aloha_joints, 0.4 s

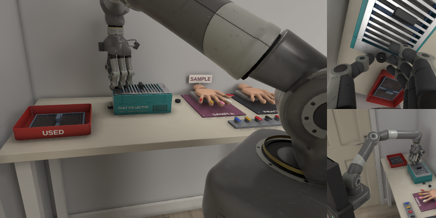R joints -21 60 -64 67 22 98 126, 726 -119 108, 0 0 -100, -98 20 0, 33, tips 0 -29 176, 30 25 178, 0 27 178, -30 25 178. Torso joints 634. Base. Camera 31 415 347, 60 -71 -37, -75 -66 6
[-0.359, 1.039, -1.115, 1.172, 0.379, 1.707, 2.194, 0.22, 0.000, -0.029, 0.176, 0.030, 0.025, 0.178, 0.000, 0.027, 0.178, -0.030, 0.025, 0.178, 0.634, 0.000, 0.000, 0.000]

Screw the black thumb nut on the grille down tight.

[-0.353, 1.028, -1.093, 1.171, 0.364, 1.696, 2.120, 0.21, 0.000, -0.027, 0.176, 0.030, 0.025, 0.178, 0.000, 0.025, 0.178, -0.030, 0.025, 0.178, 0.634, 0.000, 0.000, 0.000]
